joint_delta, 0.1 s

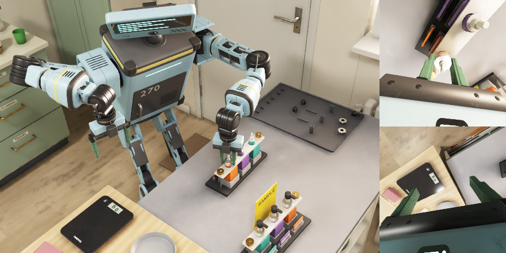R joints 9 125 25 116 123 -81 35, 403 -362 324, 0 0 -100, 0 100 0, 110. L joints 116 15 -100 82 -87 80 -163, 538 42 127, 1 -1 -100, 77 64 1, 33. Torso joints 427. Base. Camera 1575 -738 1362, -67 40 -63, 55 83 -6

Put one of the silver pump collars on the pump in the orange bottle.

R500500500500500500500500 L499498500498502501533467 B500500500
